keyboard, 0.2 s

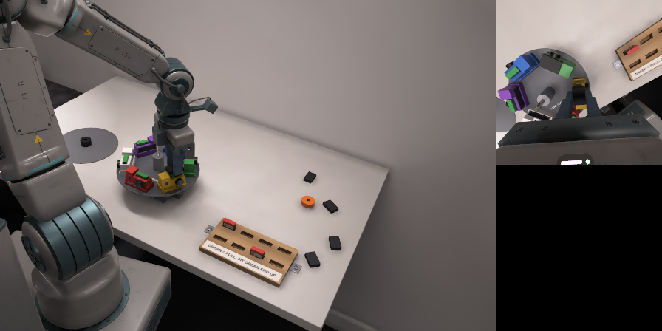R -120 636 811, 0 100 0, 54 0 -84, 23. Camera 759, 5 61 79, 100 -8 0

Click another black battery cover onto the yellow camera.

> d1 f2 x9
